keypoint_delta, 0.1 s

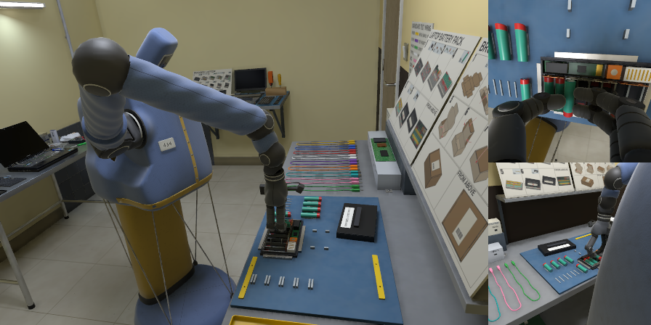R 54 610 992, 4 99 16, -25 17 -95, 10, tips 0 -18 159, 15 15 160, -15 15 160. Base. Camera 1454, -4 36 93, 99 10 0

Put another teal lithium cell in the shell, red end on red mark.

R500505501498503490503499510t500506496i500495498m500496498 B500500500
